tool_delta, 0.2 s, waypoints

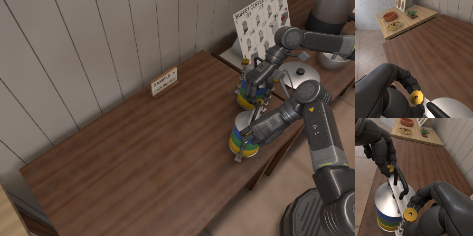R 278 694 579, 12 94 -33, -94 1 -34, 24, tips 15 27 125, 24 66 126, 7 65 126, -10 40 66, -22 39 59. L 220 694 445, -19 94 28, 81 -1 59, 25, tips 15 -25 125, 24 -65 126, 7 -66 125, -10 -40 66, -22 -39 59. Base. Camera 883, -1 81 59, 100 1 0

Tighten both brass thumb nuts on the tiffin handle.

R499500501498500507483t501514496i499490497m499491496r500500497l501500498 L500499500497500507495t500498499i500504499m499503500r500499499l500500500 B500500500
